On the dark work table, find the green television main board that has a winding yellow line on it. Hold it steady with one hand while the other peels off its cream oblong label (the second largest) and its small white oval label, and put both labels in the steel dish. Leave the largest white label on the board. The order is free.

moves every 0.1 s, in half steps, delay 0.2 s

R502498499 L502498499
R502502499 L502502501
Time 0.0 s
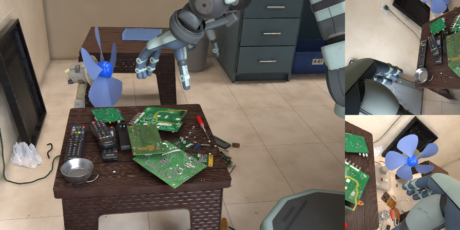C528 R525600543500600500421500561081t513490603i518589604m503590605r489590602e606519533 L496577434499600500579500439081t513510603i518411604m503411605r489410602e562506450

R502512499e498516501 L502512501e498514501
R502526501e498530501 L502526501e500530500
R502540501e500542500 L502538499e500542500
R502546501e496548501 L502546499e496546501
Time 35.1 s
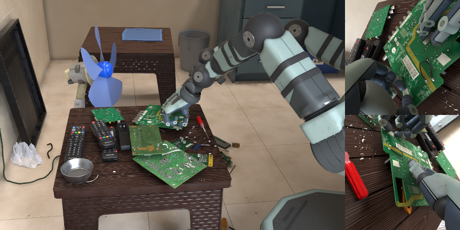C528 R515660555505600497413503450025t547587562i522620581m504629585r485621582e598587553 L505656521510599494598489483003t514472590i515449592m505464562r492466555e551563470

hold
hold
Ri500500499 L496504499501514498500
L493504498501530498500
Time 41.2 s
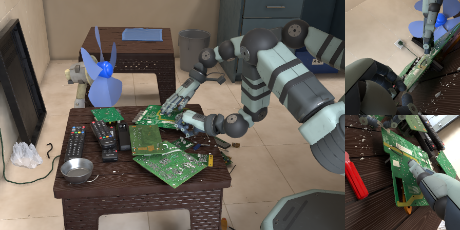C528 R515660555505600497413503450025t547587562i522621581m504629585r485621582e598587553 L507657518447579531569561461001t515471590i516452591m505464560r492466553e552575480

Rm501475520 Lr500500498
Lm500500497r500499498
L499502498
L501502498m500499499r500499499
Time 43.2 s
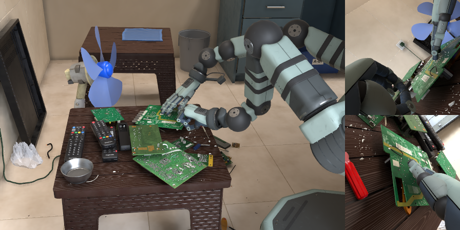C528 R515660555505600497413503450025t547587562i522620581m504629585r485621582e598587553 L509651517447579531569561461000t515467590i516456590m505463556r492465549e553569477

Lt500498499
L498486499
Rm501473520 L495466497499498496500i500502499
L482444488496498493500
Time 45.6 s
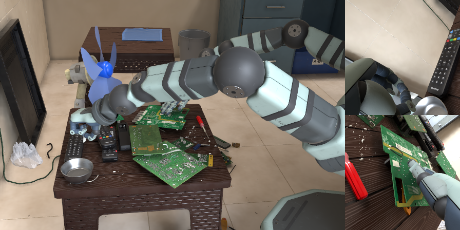C528 R514660555505600497413502450025t547587562i522620581m504629586r485621582e598588553 L440637465480598509590522461000t515467590i516457591m505463556r492465549e526570417

L493566496496498495500i500502500
L498544501499498496500
L499530502
L501520502
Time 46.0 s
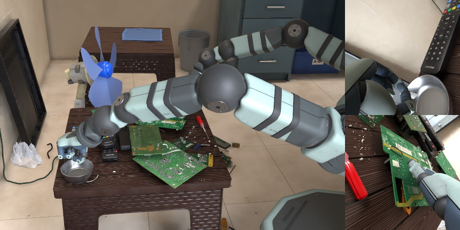C528 R514660555504600497413502450025t547587562i522620582m504629586r485621582e598587553 L436651462486599506591515462000t515466590i516457591m505463556r492465549e522576420

L501514502
hold
hold
hold
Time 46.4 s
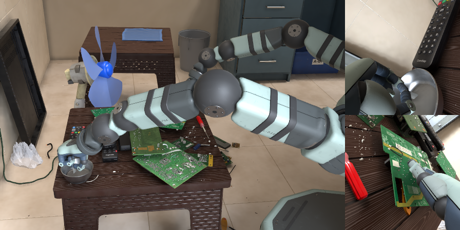C528 R514660555505600497413502450025t547587562i522620582m504629586r485621582e598587553 L436656462487599506591514462000t515466590i516457592m505463556r492465549e521579421

Rm501474519
hold
L502500501
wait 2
Rm501474520
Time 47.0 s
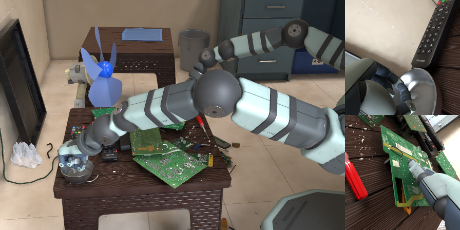C528 R514660555505600497413503450025t547587562i522620581m504629585r485621582e598587553 L436656462487599506591514462000t515466590i516457592m505463556r492465549e521579421

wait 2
Lt500499499i500501499
Ri500500499 L502504499t500501500i500499500
L504504499
L504502499t500501500
Ri500500501 Lt500501500i500499500
L502498499t500502500i499498500
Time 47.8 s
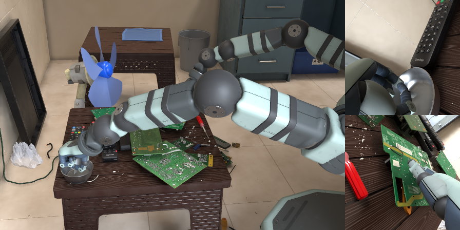C528 R514660555505600497413503450025t547587562i522620581m504629585r485621582e598588553 L437656462487599506591514462000t515467590i516456592m505463556r492465549e521579421

Ri500500501 L502494499t500507500i499493500m500500501r500500501
L502488499t500509501i499491500m500500502r500501503
Ri500500499 L502482499t500507501r500501504
Ri500501499 L502474501t500503500m500500505r500501504
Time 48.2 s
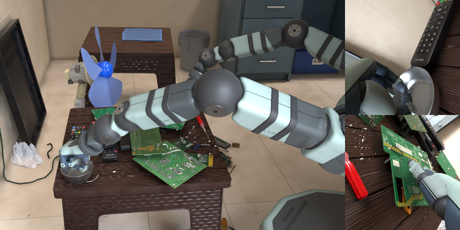C528 R514660555505600497413503450025t547587562i522621581m504629585r485621582e598587553 L437655462487599506591514462000t515470590i515453592m505463556r492465550e521578420

Ri500500499 L501480502i500499500
Ri500499501 Lr500500502
Ri500499501 Lm500500502r500500501
L500500500
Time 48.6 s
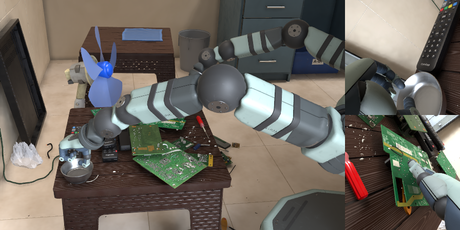C528 R514660555505600497413503450025t547587562i522621581m504629585r485621582e598588553 L437651462487599506591514462009t515476590i515446592m505463561r492466554e522576420

hold
L500506500495500491500
L500514500490500478500
L502518499486500471500
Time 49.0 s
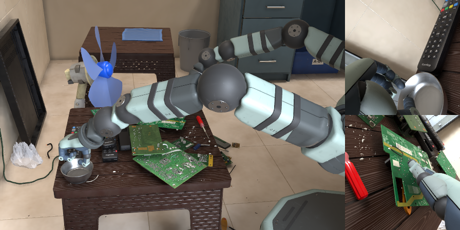C528 R514660555505600497413503450025t547587562i522621581m504629585r485621582e598588553 L437651461488599506591514462009t515476590i515446592m506463562r492466555e522575420

L504520499487500468500
L504518499488500470500
L504516499488500472500
L502510501491500482500
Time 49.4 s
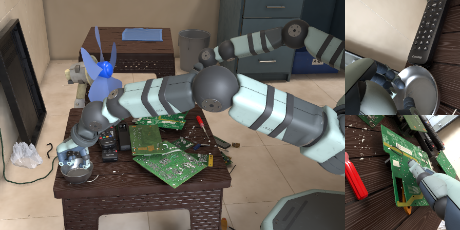C528 R514660555505600497413503450025t547587562i522621581m504629585r485621582e598587553 L438655461511599496592488462009t515476590i515446592m506463562r492466555e520582430

hold
L502502499499500498500
hold
L500500500
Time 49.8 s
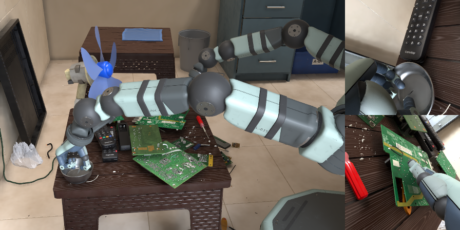C528 R514660555505600497413503450025t547587562i522621581m504629585r485621582e598587553 L439656461519598492590479462009t515476590i515446592m506463562r492466555e519585434

hold
L498502501501500504500t500497500i500503500
L501504502506500513500t500498499i500502499
L501504502507500519500t500494498i501506497m500500498r500500499
L499506502508500523500t500499500i500501500m499500500r500500501
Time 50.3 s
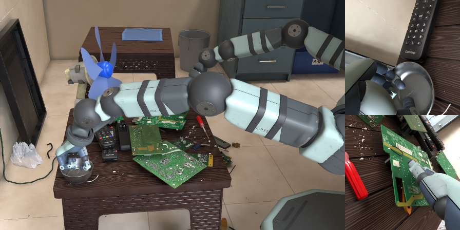C528 R514660555505600497413503450025t547587562i522621581m504629585r485621582e598587553 L439656461515599494591483462006t515475590i515448592m506463562r492466555e519584432

L499508502508500521500i500501500r500501500
L499510502508500514500t501496499i501504499m500500499r500500498
L499508502505500509500t500500501i500499501m500500501r500500501
Lm500500501r500500501
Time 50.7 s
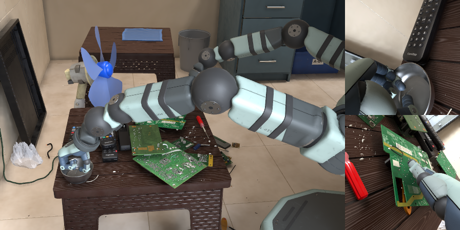C528 R514660555505600497413503450025t547587562i522621581m504629585r485621582e598587553 L438657461502600499592498462003t515472590i515451591m505463562r492466555e520580426

L500502500m500500501
hold
hold
hold
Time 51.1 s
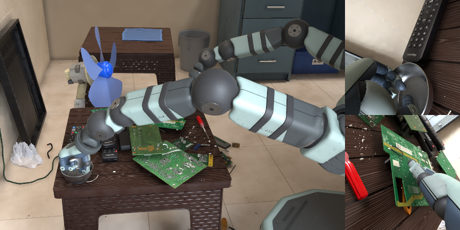C528 R514660555505600497413503450025t547587562i522621581m504629585r485621582e598587553 L438658461500600500592500462004t515473591i515449592m505463562r492466556e520580425

Li502504501
Li502505501
Li502506501
Li501506501
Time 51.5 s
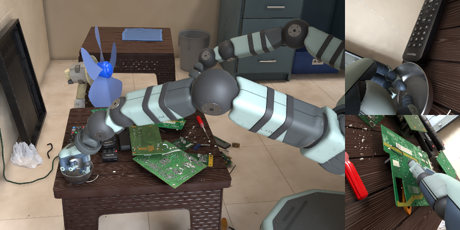C528 R514660555505600497413503450025t547587562i522621581m504629585r485621582e598587553 L438658461500600500592500462003t515473591i517452593m505463562r492466556e520580425

Li500506501
Li500506500
Li500506500
Li500506500
